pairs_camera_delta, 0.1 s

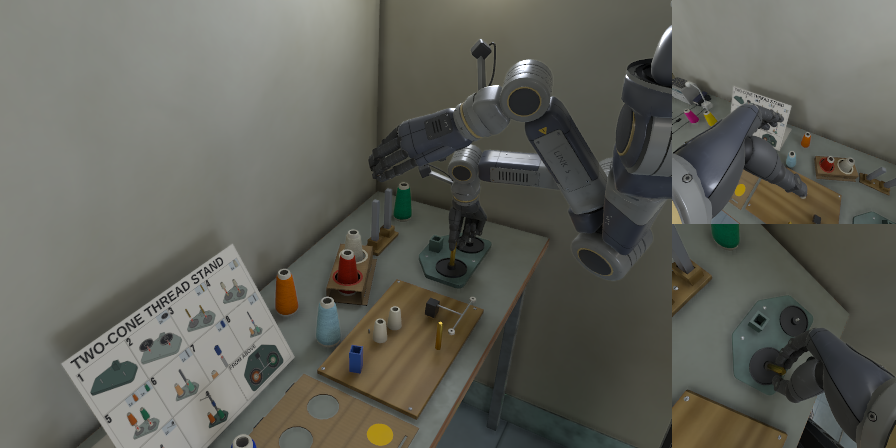R 294 51 1404, -18 96 21, 50 -10 86, 17, tips 16 32 123, 23 63 125, 6 65 125, -10 40 65, -21 39 59. L 123 -112 960, -13 37 92, 98 -8 17, 96, tips 15 12 123, 21 -106 124, 4 -106 125, -13 -107 122, -28 -104 102. Base. Camera 865, -2 -85 -53

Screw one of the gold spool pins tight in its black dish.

R: position x=+0 y=+4 z=+3 rotation rx=-0.4 ry=-23.5 rz=-14.2 grip=+9 thumb thumb_x=-1 thumb_y=-5 thumb_z=+2 index index_x=+0 index_y=+4 index_z=+1 middle middle_x=+0 middle_y=+3 middle_z=+1 ring ring_x=+0 ring_y=+0 ring_z=+1 little little_x=+0 little_y=+0 little_z=+1 | L: position x=+0 y=+0 z=+0 | base forward=+0 left=+0 turn_left=+0.0
